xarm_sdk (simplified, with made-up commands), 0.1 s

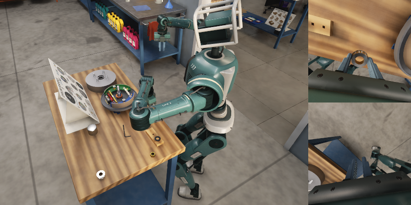R 385 -358 206, 0 0 -100, -97 -26 0, 16. L 347 129 60, 0 0 -100, 75 -66 0, 47. Base. Camera 72 1020 947, 19 -72 -67, -96 -26 1
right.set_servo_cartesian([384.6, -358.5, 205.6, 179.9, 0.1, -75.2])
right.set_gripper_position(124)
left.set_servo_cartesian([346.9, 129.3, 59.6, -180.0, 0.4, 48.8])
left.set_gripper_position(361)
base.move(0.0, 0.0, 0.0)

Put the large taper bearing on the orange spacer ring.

right.set_servo_cartesian([384.6, -358.7, 204.6, 179.8, 0.0, -75.2])
left.set_servo_cartesian([384.3, 117.0, 93.1, -179.7, 0.2, 48.0])
left.set_gripper_position(285)
base.move(0.1, -0.2, 0.0)
